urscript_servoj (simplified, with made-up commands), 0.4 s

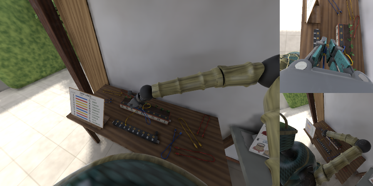R joints 109 11 68 120 -106 -38 -136, 533 271 324, 14 54 -83, 96 -27 -1, 12. Torso joints 803. Base. Head 23 42. Camera 128 32 859, 69 29 -67, 39 -92 0
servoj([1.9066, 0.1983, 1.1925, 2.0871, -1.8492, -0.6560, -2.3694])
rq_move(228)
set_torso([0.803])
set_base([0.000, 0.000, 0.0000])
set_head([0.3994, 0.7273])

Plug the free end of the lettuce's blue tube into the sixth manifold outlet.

servoj([1.9988, 0.1148, 1.1977, 2.0688, -1.5872, -0.9138, -2.1485])
rq_move(254)
set_base([0.000, 0.000, 0.0002])
